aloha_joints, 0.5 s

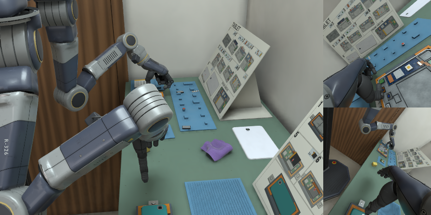R joints 82 34 -74 116 80 -105 -61, 318 -185 115, 0 9 -100, 3 100 9, 96, tips 15 -12 123, 21 106 124, 4 106 125, -13 107 122, -28 104 102. L joints 85 9 -41 106 31 -82 -37, 391 410 33, 3 0 -100, -100 -2 -3, 17, tips 17 -24 107, 17 -69 108, 6 -43 73, -10 -41 63, -21 -39 59. Torso joints 581. Base. Camera 324 -816 559, 5 90 -44, 100 -7 -3
[1.488, 0.158, -0.716, 1.852, 0.532, -1.437, -0.654, 0.18, 0.017, -0.024, 0.107, 0.017, -0.069, 0.108, 0.006, -0.043, 0.073, -0.010, -0.041, 0.063, -0.021, -0.039, 0.059, 1.438, 0.585, -1.296, 2.021, 1.405, -1.828, -1.072, 1.00, 0.015, -0.012, 0.123, 0.021, 0.106, 0.124, 0.004, 0.106, 0.125, -0.013, 0.107, 0.122, -0.028, 0.104, 0.102, 0.581, 0.000, 0.000, 0.000]

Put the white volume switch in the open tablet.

[1.178, 0.470, -0.728, 1.545, 0.488, -1.239, -0.253, 0.21, 0.016, -0.022, 0.107, 0.017, -0.070, 0.108, 0.006, -0.044, 0.074, -0.010, -0.041, 0.065, -0.021, -0.039, 0.059, 1.439, 0.585, -1.296, 2.021, 1.405, -1.828, -1.072, 1.00, 0.015, -0.012, 0.123, 0.021, 0.106, 0.124, 0.004, 0.106, 0.125, -0.013, 0.107, 0.122, -0.028, 0.104, 0.102, 0.581, 0.000, 0.000, 0.000]
